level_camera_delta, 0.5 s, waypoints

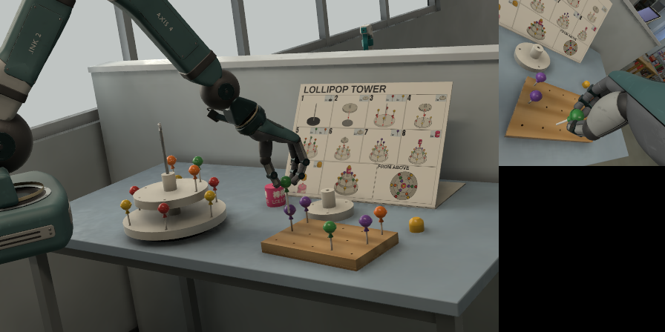R 15 430 1478, 1 100 0, 92 0 38, 18, tips 16 30 125, 21 64 125, 4 63 125. Base. Camera 598, -3 26 97, 99 13 0

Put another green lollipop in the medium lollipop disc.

R399425562500476501485t500509498i500495499m500498499 B500500500
